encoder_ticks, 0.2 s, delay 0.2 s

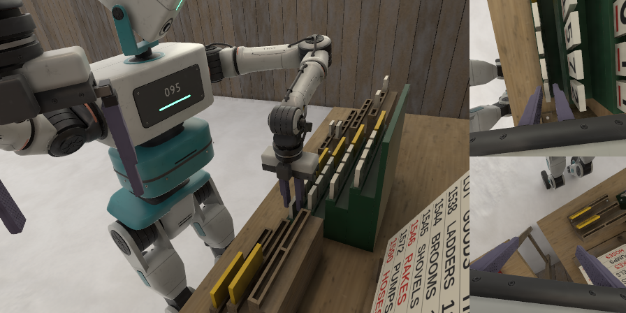R joints 148 56 -114 90 -59 114 -115, 390 -352 401, 0 0 -100, 52 86 0, 128. L joints 94 28 -104 107 89 -84 -3, 403 111 62, -2 11 -99, 99 14 0, 24. Torso joints 346. Base. Camera 740 -436 612, -59 62 -52, 77 63 -13
3728,2687,746,3072,1380,3350,741,128,3113,2362,868,3267,3066,1095,2016,24,346,0,0,2048

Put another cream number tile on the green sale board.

3728,2687,746,3073,1380,3350,741,128,3153,2369,905,3282,3113,1052,2018,24,346,0,0,2048
